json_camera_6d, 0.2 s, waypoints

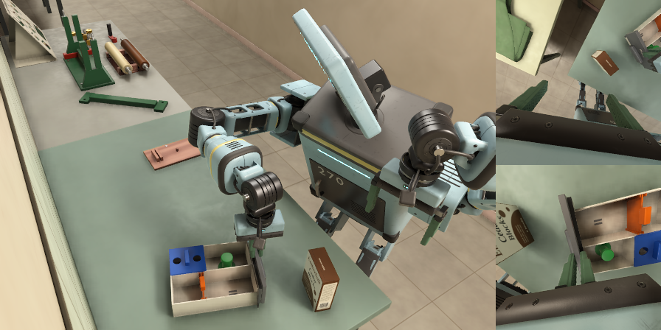R 21 216 995, -5 77 64, -98 9 -17, 9. L 297 112 791, -4 77 64, -72 -46 51, 110. Base. Camera 1843, 4 -77 -64
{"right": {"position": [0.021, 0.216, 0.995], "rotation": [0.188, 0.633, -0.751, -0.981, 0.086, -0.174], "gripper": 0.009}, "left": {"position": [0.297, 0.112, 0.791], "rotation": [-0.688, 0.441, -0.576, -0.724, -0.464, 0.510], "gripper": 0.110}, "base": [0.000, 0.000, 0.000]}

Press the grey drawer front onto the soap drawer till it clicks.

{"right": {"position": [0.020, 0.231, 1.008], "rotation": [0.188, 0.633, -0.751, -0.981, 0.086, -0.173], "gripper": 0.000}, "left": {"position": [0.297, 0.112, 0.791], "rotation": [-0.688, 0.441, -0.576, -0.724, -0.464, 0.510], "gripper": 0.110}, "base": [0.000, 0.000, 0.000]}
